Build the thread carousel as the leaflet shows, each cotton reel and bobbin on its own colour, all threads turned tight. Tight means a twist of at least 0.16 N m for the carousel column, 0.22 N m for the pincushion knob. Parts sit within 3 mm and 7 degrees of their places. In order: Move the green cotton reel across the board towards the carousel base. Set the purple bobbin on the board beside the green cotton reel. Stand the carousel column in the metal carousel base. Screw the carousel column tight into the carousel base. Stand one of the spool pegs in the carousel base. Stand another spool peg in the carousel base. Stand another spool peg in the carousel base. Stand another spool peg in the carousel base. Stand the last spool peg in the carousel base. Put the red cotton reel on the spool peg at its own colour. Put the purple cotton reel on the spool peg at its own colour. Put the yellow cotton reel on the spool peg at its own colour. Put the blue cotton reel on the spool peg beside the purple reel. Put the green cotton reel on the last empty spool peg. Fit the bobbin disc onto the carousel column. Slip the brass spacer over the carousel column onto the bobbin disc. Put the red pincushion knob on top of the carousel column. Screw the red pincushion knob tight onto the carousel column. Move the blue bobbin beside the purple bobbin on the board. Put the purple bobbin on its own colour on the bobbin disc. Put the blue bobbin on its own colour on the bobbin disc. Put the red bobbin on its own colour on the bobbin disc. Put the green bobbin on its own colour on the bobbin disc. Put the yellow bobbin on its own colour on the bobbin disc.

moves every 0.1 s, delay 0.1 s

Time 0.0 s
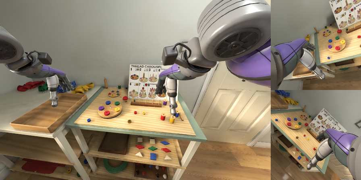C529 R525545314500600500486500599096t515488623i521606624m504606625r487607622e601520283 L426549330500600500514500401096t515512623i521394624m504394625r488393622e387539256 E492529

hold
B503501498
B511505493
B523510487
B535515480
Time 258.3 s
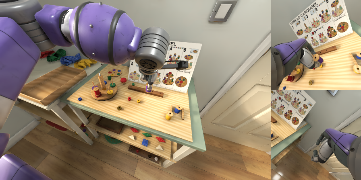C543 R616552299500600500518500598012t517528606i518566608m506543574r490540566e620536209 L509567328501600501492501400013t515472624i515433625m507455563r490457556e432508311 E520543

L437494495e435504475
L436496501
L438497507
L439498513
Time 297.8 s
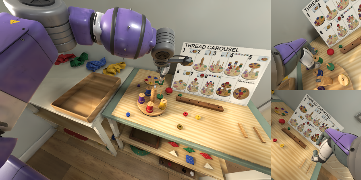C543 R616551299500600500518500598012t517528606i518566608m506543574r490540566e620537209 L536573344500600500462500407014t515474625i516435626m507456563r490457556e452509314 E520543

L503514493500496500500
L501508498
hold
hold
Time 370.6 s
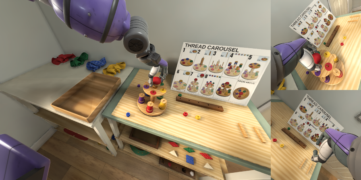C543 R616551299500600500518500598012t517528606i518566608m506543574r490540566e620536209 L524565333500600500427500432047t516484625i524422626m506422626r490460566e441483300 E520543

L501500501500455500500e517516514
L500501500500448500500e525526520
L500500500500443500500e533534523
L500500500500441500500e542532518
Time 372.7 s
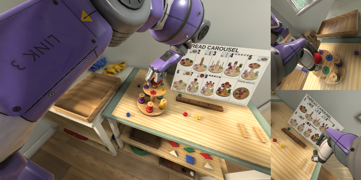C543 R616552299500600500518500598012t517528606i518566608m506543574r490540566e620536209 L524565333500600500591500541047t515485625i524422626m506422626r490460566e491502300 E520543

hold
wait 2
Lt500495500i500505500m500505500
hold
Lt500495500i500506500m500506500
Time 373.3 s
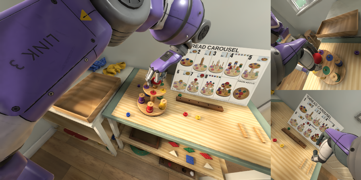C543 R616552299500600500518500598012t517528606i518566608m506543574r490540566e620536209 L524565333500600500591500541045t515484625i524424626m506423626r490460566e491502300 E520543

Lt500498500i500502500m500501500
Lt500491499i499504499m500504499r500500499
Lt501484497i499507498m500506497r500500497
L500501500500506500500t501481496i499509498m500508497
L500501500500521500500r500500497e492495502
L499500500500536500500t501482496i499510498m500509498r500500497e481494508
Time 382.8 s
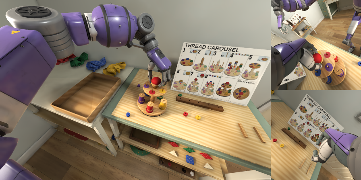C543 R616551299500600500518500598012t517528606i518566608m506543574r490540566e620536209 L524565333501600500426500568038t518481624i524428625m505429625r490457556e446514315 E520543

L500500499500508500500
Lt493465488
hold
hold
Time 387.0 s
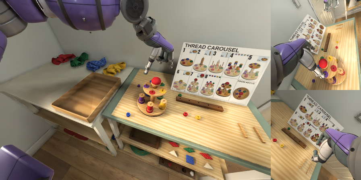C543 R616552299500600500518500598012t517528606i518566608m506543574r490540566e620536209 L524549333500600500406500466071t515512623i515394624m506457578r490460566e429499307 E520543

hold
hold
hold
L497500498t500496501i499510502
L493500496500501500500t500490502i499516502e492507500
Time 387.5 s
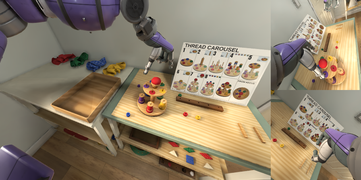C543 R616552299500600500518500598012t517528606i518566608m506543574r490540566e620536209 L524549333500600500406500466071t515512623i515395624m506457575r490460566e429499307 E520543

L488501493t500489501i500515501e486512500
L483502491500502500500t500488500i500511500e481512498
L476503487500502500500t500490500i500511500e474515495
L471504485500502500500t500489500i500511500e471516492
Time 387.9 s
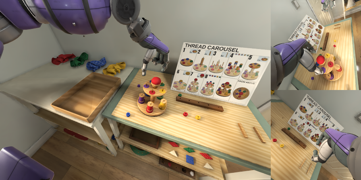C543 R616552299500600500518500598012t517528606i518566608m506543574r490540566e620536209 L517549329501600500405501468045t515496625i515416626m506457575r490460566e421504306 E520543

L469508484499502500500t500489500i500511500
L469512483499503500500t500490500i500505500
L471517484t500490500i500506500
L473521485500502501500t500491500i500505500
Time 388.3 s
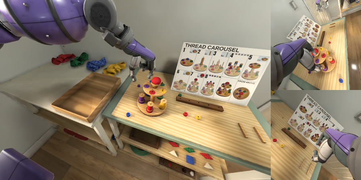C543 R616551299500600500518500598012t517528606i518566608m506543574r490540566e620536209 L504554322501600500404501471027t515483625i515426626m506457575r490460566e407511300 E520543

L477525487500503501500t500493499i501513498m500500499
L480530489t500500499i500502500
L484532491499502500500t500496499i500503499
L487534493500503500500t500499500i499496500m500499501e489513492
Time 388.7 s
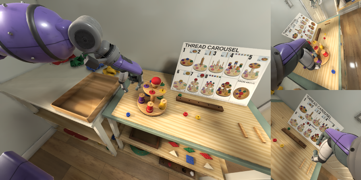C543 R616551299500600500518500598012t517528606i518566608m506543574r490540566e620536209 L495566317501600500403501475018t515478624i515432625m506457574r490460566e399518296 E520543

L490535495
L492536496500502500500
L494537496499502500500
L495538498500502500500
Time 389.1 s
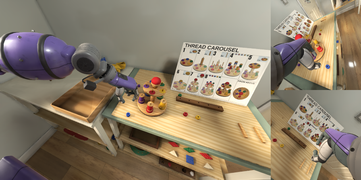C543 R616552299500600500518500598012t517528606i518566608m506543574r490540566e620536209 L492581315501600500402500478018t515477624i515430625m506456575r490460566e396524294 E520543

L497535499500502500500
L499533499500502500500e503507504
L500527499500503500500
L500521500
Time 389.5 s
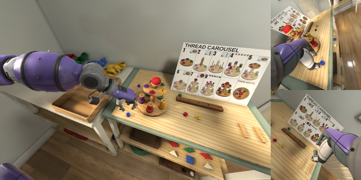C543 R616552299500600500518500598012t517528606i518566608m506543574r490540566e620536209 L491595315501600500402501481018t515477624i515430625m506456575r490460566e397528295 E520543

L499514500500502500500
L500508500
hold
hold
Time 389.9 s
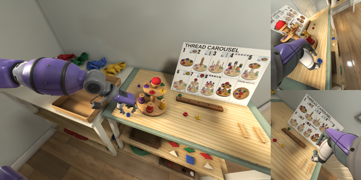C543 R616552299500600500518500598012t517528606i518566608m506543574r490540566e620536209 L491599315501600500401500483018t515477624i515430625m506456575r490460566e398529296 E520543

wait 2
L500503500
L500506500
L500508500501499500500
L499509501
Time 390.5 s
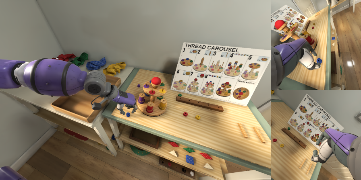C543 R616552299500600500518500598012t517528606i518566608m506543574r490540566e620536209 L491601315501600500401501483018t515477624i515430625m506456575r490460566e398530296 E520543

L499507500
L500504500
hold
hold
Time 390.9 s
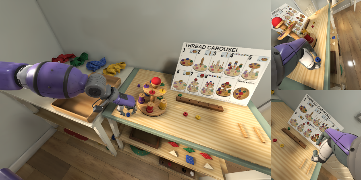C543 R616552299500600500518500598012t517528606i518566608m506543574r490540566e620536209 L491603315501600500402501482018t515477624i515430625m506456575r490460566e398531296 E520543

hold
Lt500496500i500503500
hold
Lt500496500i500503500
Lt500497500i500503500
Lt500497500i500503500
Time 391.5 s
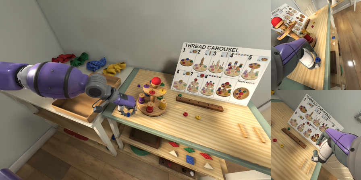C543 R616552299500600500518500598012t517528606i518566608m506543574r490540566e620536209 L491603315501600501402501482012t515472624i515433625m506456575r490460566e398531296 E520543

Lt500497500i500503500
Lt500497500i500504500
Lt500497500
Lt500497500i500504500
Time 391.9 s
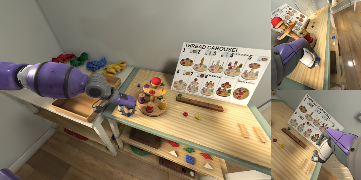C543 R616552299500600500518500598012t517528606i518566608m506543574r490540566e620536209 L491603315501600501402501482008t515469624i515436625m506456575r490460566e398531296 E520543

Lt500498499i500503499m500500499
Lt500495498i501506498m500500497r500500497
Lt500494498
L500499500t501493499i501506499m500500497r500500497
L500496500500498501500m500500497r500500497
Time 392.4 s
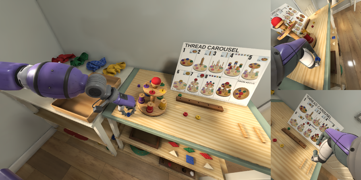C543 R616552299500600500518500598012t517528606i518566608m506543574r490540566e620536209 L491603315501600500402501482007t515469624i516438625m506456572r490460563e398531296 E520543

L499490504500496500500m500500497
L498483510500494500500m500500497r500500497
L498478520500493500500
L499474531500493500500t500494498m500500497r500499498
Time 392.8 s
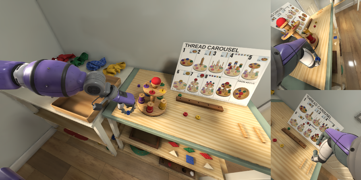C543 R616552299500600500518500598012t517528606i518566608m506543574r490540566e620536209 L490598318500600501403500476007t515468624i516438626m506456568r490460559e397529295 E520543

L503470538500493500500e509486508
L509465542499492500500m500500497r500499499e516483512
L516462539500492500500e522482516
L523460535500492500500r500499499
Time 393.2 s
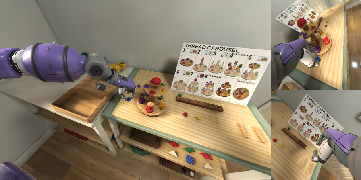C543 R616552299500600500518500598012t517528606i518566608m506543574r490540566e620536209 L493585334500600500406500465007t515468624i516438626m506456565r490459558e403522300 E520543

L530461527500493500500
L537462520500493500500
L541465512501492500500
L542470504501492500500e536476512
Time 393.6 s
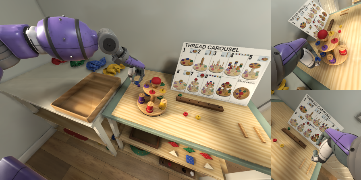C543 R616551299500600500518500598012t517528606i518566608m506543574r490540566e620536209 L506568344500600499410500455007t515468624i516438626m506456564r490458557e417514307 E520543

L539479499501492500500
L529493496500493500500
L517504496500494500500
L507508498501495500500
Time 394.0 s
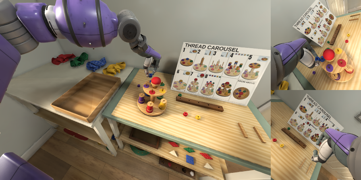C543 R616551299500600500518500598012t517528606i518566608m506543574r490540566e620536209 L520561344500600499416500446007t515468624i516438626m506456564r490458557e428509310 E520543

L502507499
L500503500500499499500
hold
hold
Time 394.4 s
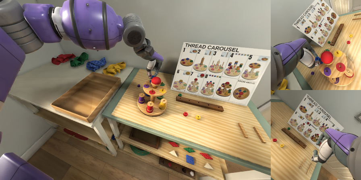C543 R616551299500600500518500598012t517528606i518566608m506543574r490540566e620536209 L522564343501600500418500443007t515468624i516438626m506456564r490458557e429509311 E520543

hold
L498501500502500499500t502494499
L497501499502500498500
L498502499
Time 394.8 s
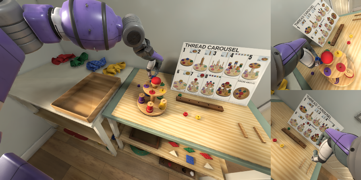C543 R616551299500600500518500598012t517528606i518566608m506543574r490540566e620536209 L521564343502600501418502443007t516468624i516438626m506456564r490458557e427509310 E520543

L499503500501500500500
hold
L500501500
hold
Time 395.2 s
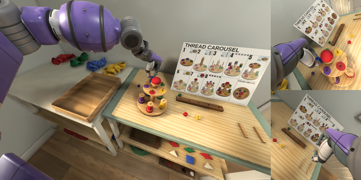C543 R616551299500600500518500598012t517528606i518566608m506543574r490540566e620536209 L521565343502600502418503443007t516468624i516438626m506456564r490458557e427510310 E520543

hold
L500502500499500500500
L500504500
L500505500
L500506500
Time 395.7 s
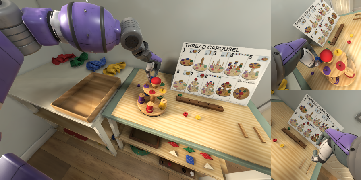C543 R616551299500600500518500598012t517528606i518566608m506543574r490540566e620536209 L521565343502600502418503443007t516468624i516438625m506456564r490458557e427510311 E520543

L500509500
L500509500
L500507500
L500505500
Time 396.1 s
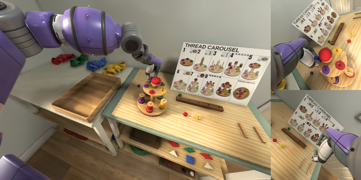C543 R616551299500600500518500598012t517528606i518566608m506543574r490540566e620536209 L521569343502600502418503443002t517465624i516440625m506456564r490458557e427512311 E520543

L500502500t499496499i501505499
Li500504499
Lt499498500i500505499
hold
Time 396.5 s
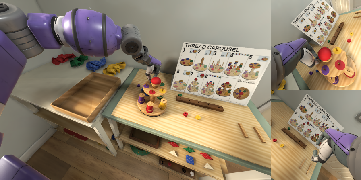C543 R616551299500600500518500598012t517528606i518566608m506543574r490540566e620536209 L521569343502600502418503443000t516461623i516441625m506456564r490458557e427512311 E520543

Lt500498500
Lt500498499i501506498
hold
Li501506498
hold
Lt500502501i501503499m500500501r500500501
Lt499509502i500496500m500499504r500501505
Lt499516502i499490500m500501504r500503507
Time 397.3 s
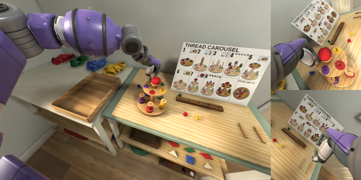C543 R616551299500600500518500598012t517528606i518566608m506543574r490540566e620536209 L521569343502600502418503443000t516460623i516441625m506456565r490458558e427512311 E520543

Lt499515501i499489500m500501508r500502507
Lr500500504
Lm500500505
hold
